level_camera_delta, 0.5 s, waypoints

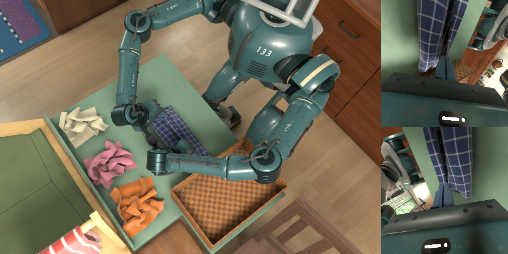R -50 1157 576, 51 76 39, -61 65 -46, 1. L 56 1158 436, 52 76 39, 60 -65 47, 2. Base. Camera 1212, 4 91 42, 100 -4 0

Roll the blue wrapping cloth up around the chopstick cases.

R500505500500500500499 L500505500500500500498
